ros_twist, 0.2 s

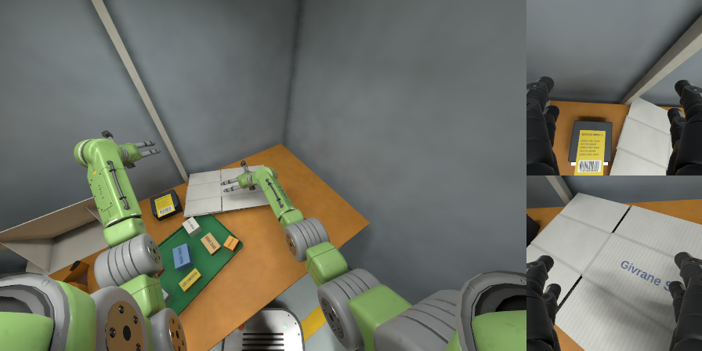R 700 138 116, 45 60 -66, 67 -72 -19, 126, tips 18 -74 147, 18 74 147, -18 74 147, -18 -74 147. L 651 513 334, 70 27 -66, 51 -84 19, 126, tips 18 74 147, 18 -74 147, -18 -74 147, -18 74 147. Base. Head 0 48. Camera 113 1 815, 67 0 -74, 0 -100 0

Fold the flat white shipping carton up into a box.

right_twist: {linear: {x: 0.002, y: 0.000, z: -0.001}, angular: {x: 0.00, y: 0.00, z: 0.00}}
right_gripper: {position: 0.126}
right_thumb: {thumb_x: 0.000, thumb_y: 0.000, thumb_z: 0.000}
right_index: {index_x: 0.000, index_y: 0.000, index_z: 0.000}
right_middle: {middle_x: 0.000, middle_y: 0.000, middle_z: 0.000}
right_ring: {ring_x: 0.000, ring_y: 0.000, ring_z: 0.000}
left_twist: {linear: {x: 0.002, y: -0.001, z: -0.001}, angular: {x: 0.00, y: 0.00, z: 0.00}}
left_gripper: {position: 0.126}
left_thumb: {thumb_x: 0.000, thumb_y: 0.000, thumb_z: 0.000}
left_index: {index_x: 0.000, index_y: 0.000, index_z: 0.000}
left_middle: {middle_x: 0.000, middle_y: 0.000, middle_z: 0.000}
left_ring: {ring_x: 0.000, ring_y: 0.000, ring_z: 0.000}
cmd_vel: {linear: {x: -0.005, y: -0.043}, angular: {z: -0.49}}
head: {pan: 0.00, tilt: 0.00}
